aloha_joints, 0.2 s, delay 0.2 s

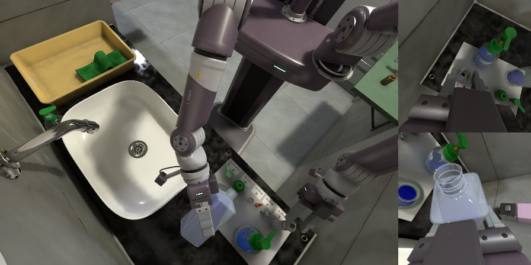R joints -22 64 14 62 -72 -28 -29, 630 153 945, 45 67 -59, 51 35 79, 67. L joints 33 39 32 105 -29 -36 3, 471 378 899, 63 7 -77, 11 -99 0, 37. Torso joints 775. Base. Camera 679 83 1476, -40 -16 -90, -59 79 13
[0.575, 0.683, 0.559, 1.824, -0.510, -0.628, 0.060, 0.39, -0.387, 1.121, 0.244, 1.089, -1.260, -0.496, -0.502, 0.71, 0.775, 0.000, 0.000, 0.000]

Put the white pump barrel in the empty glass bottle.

[0.553, 0.724, 0.533, 1.769, -0.514, -0.590, 0.093, 0.27, -0.441, 0.708, 0.448, 1.439, -0.842, -0.496, -0.516, 0.66, 0.775, 0.000, 0.000, 0.000]
